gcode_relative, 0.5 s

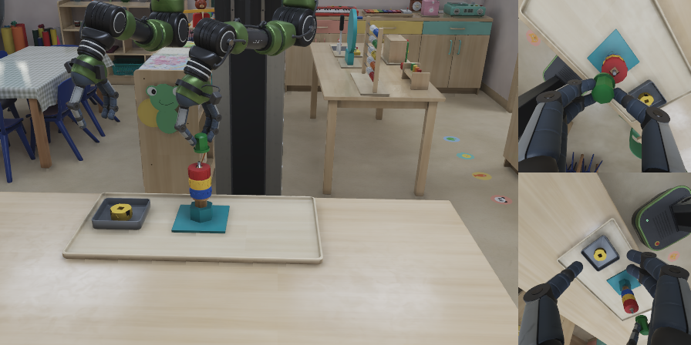R 493 -341 251, 0 0 -100, -87 49 1, 63, tips 0 -41 146, 12 39 147, -12 39 146. L 532 -83 219, -5 5 -100, 68 -73 -7, 20, tips 0 19 145, 12 -20 146, -12 -17 146. Base. Camera 1701 101 671, -91 -3 -42, -4 100 1

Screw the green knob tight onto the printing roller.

T1 G91 G1 X0.0 Y0.0 Z0.0 A0.0 B0.0 C0.0 S62.9
T2 G91 G1 X-1.5 Y0.7 Z-4.3 A0.1 B0.1 C-0.5 S5.4
